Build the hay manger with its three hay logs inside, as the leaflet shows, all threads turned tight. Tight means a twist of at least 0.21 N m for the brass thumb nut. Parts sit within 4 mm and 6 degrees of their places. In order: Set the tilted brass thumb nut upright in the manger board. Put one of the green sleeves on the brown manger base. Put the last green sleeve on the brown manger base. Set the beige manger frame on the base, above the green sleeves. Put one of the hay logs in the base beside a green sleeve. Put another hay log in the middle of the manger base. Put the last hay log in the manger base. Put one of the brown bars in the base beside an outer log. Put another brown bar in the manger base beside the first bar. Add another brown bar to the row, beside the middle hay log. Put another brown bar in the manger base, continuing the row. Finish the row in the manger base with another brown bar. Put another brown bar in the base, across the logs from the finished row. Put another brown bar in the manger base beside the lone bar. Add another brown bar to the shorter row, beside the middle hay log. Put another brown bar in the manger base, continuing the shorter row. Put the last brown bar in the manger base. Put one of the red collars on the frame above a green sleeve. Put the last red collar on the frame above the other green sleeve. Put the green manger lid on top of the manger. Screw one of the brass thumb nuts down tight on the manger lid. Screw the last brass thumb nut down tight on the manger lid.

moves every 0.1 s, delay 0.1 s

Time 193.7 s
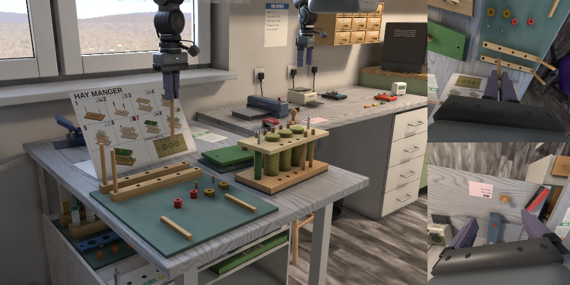C518 R608555723500600500443500418094e666471763 L472557543499600499427499431011e528455509

L548486520501506499500
L547487519501506499500
L541489517501506499500
L534491514500505499500
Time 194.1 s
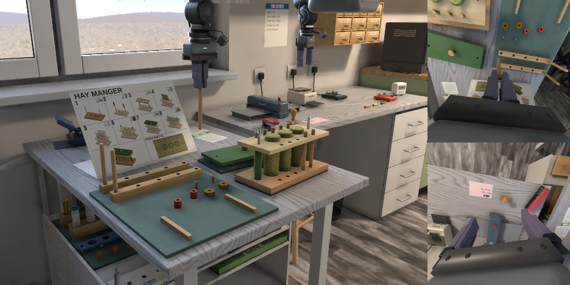C518 R608555723500600500443500418094e666471763 L493550551499600499421499439011e539451503

L524493510500503499500
L515496506500502499500
L507499502
L502500501
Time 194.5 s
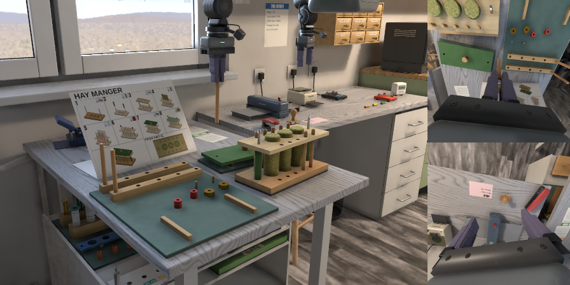C518 R608555723500600500443500418094e666471763 L504547556500600499417499444011e543449502

hold
hold
B499499501
B496494509
B491483525
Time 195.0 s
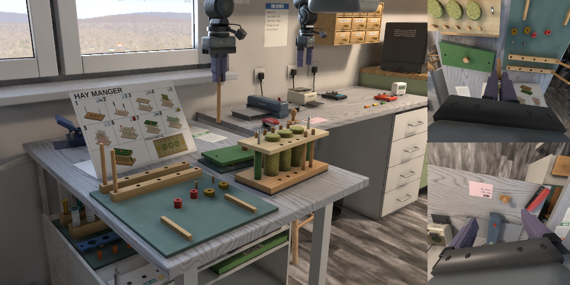C518 R608555723500600500443500418094e666471763 L505547556500600499417500444011e544449502

B486472542
B481462555
B478457562
B478455565
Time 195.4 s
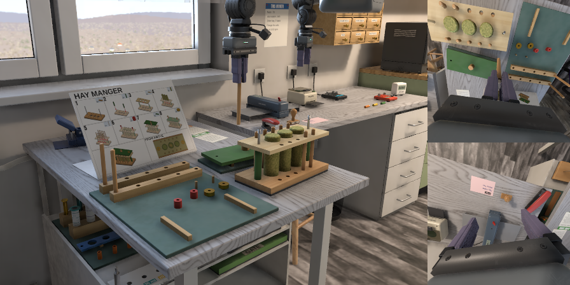C518 R608555727500600500453500412094e660471774 L525547549500600499424500434011e569449500

B479457563
B482463554
B486472541
B491484525
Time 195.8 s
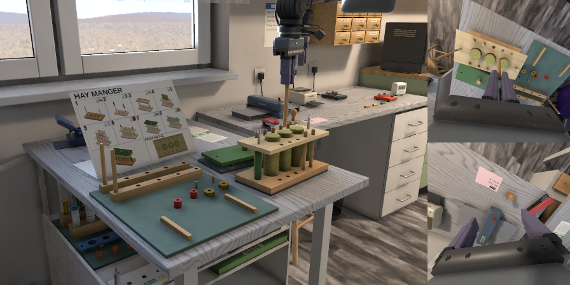C518 R607555735500600500470500404094e650471790 L559547544500600499438500421011e612449504

hold
hold
hold
hold
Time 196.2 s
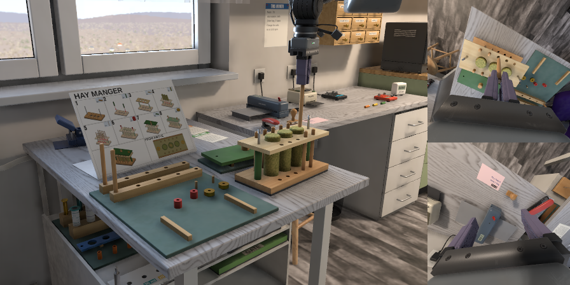C518 R606555736500600500475500403094e647471793 L566547543500600499442500419011e621449506

hold
hold
L500506500
L500513501
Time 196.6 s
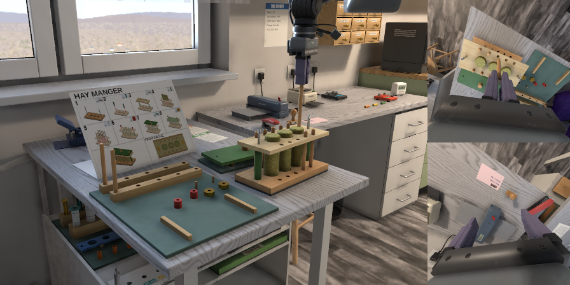C518 R606555736500600500475500403094e647471793 L566547543500600499442500419011e621449506

L500513501
L499509500
L500505500
hold
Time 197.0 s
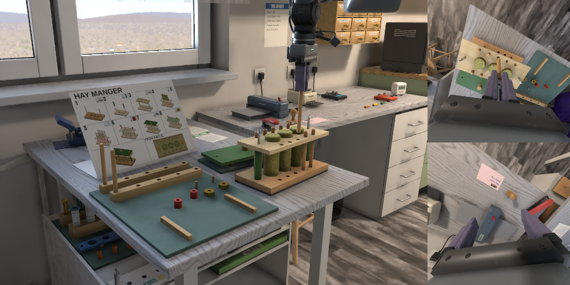C518 R606555736500600500475500403094e647471793 L566552544500600499442500419011e619450506

hold
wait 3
L499499500
hold
L499500500
